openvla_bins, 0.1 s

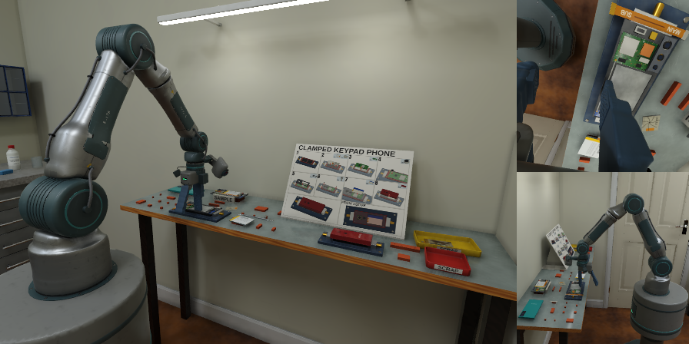R -229 134 1088, 0 97 22, 44 -20 88, 85. Base. Camera 405, 1 -98 -22

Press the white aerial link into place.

129 119 127 127 126 128 242 128 128 128
